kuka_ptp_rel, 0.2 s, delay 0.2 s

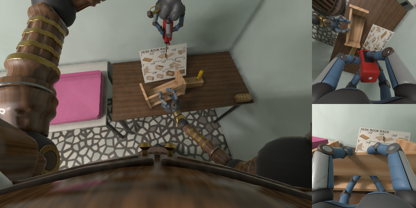R joints -77 -22 36 79 34 29 113, 618 -64 164, 90 44 -1, 33 -69 -64, 92, tips 0 -58 177, 44 -18 173, -14 54 176, -51 21 175. L joints 15 91 -83 85 84 -96 -28, 738 -48 605, 10 3 -99, 12 99 4, 28, tips 0 24 176, 12 -15 170, -26 -24 175, -34 14 179. Torso joints 612. Base. Camera 99 -3 1074, 42 1 -91, 2 -100 0

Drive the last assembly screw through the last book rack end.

R: PTP_REL {A1 -2.43, A2 0.22, A3 1.78, A4 -1.90, A5 -0.14, A6 0.84, A7 3.84}
R: GRIP(76.8)
R: SET_index({index_x 0.1, index_y -2.7, index_z -0.1})
R: SET_middle({middle_x 3.1, middle_y -0.6, middle_z -1.0})
R: SET_ring({ring_x 1.0, ring_y 1.4, ring_z -0.7})
L: PTP_REL {A1 -0.05, A2 -0.02, A3 -0.02, A4 -0.12, A5 -0.02, A6 0.02, A7 -0.08}
L: GRIP(13.7)
L: SET_index({index_x 1.0, index_y 0.1, index_z 0.1})
